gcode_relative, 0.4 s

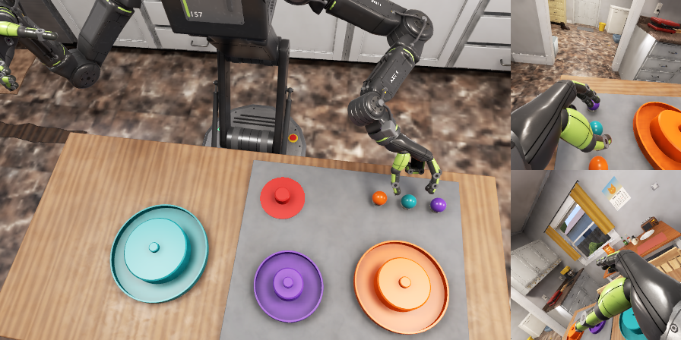R 454 -229 443, 22 98 -5, 96 -21 17, 96, tips 15 -12 123, 21 106 124, 4 106 125, -13 107 122, -28 104 102. L 457 553 93, 70 17 -69, 24 -97 0, 60, tips 15 -10 124, 24 -84 125, 6 -84 125, -10 -40 66, -21 -39 59. Base. Camera 859 327 939, -42 -16 -89, -19 98 -9

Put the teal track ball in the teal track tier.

T2 G91 G1 X2.0 Y4.7 Z-31.4 A0.0 B-0.4 C-0.1 S48.6
T2 M100 (thumb) 0.1 -3.8 0.0
T2 M100 (index) 0.0 2.0 -0.1
T2 M100 (middle) -0.1 3.2 -0.2
T2 M100 (ring) 0.1 -0.5 -1.2
T2 M100 (little) -0.3 0.6 0.2
